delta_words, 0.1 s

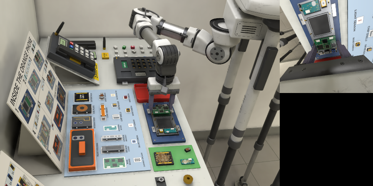R 130 725 925, 1 100 0, -99 1 -15, 65. Base. Camera 777, 4 58 81, 100 -7 0

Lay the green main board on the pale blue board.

R left 19 up 2 near 30 tipaway 0 close 4 B500500500
